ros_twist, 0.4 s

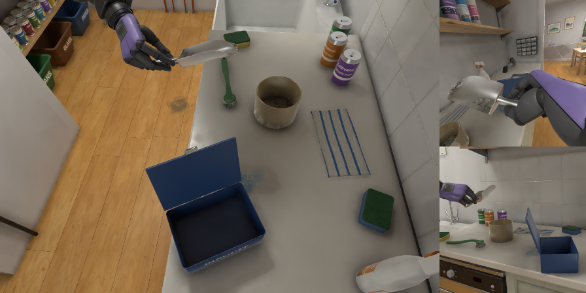R 612 163 274, 7 76 -64, 98 7 18, 10, tips 15 34 122, 24 58 122, 6 58 122, -8 29 64, -17 31 57. Base. Camera 1107 345 710, -53 -7 -85, -10 99 -3

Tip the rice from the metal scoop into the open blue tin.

twist: {linear: {x: 0.000, y: 0.000, z: 0.000}, angular: {x: 0.00, y: 0.00, z: 0.00}}
gripper: {position: 0.000}
thumb: {thumb_x: 0.000, thumb_y: 0.000, thumb_z: 0.000}
index: {index_x: 0.000, index_y: 0.000, index_z: 0.000}
middle: {middle_x: 0.000, middle_y: 0.000, middle_z: 0.000}
ring: {ring_x: 0.000, ring_y: 0.000, ring_z: 0.000}
little: {little_x: 0.000, little_y: 0.000, little_z: 0.000}
cmd_vel: {linear: {x: 0.007, y: 0.000}, angular: {z: 0.000}}
